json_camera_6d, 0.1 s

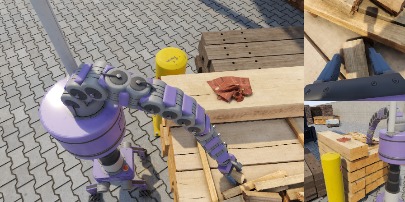R 433 384 1067, 59 71 38, -56 70 -45, 67. Base. Camera 1978, -2 -56 -83
{"arm": {"position": [0.433, 0.384, 1.067], "rotation": [0.590, -0.052, -0.805, -0.555, 0.698, -0.452], "gripper": 0.067}, "base": [0.000, 0.000, 0.000]}

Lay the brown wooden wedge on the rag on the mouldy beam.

{"arm": {"position": [0.432, 0.384, 1.067], "rotation": [0.590, -0.052, -0.806, -0.555, 0.698, -0.452], "gripper": 0.027}, "base": [0.000, 0.000, 0.000]}
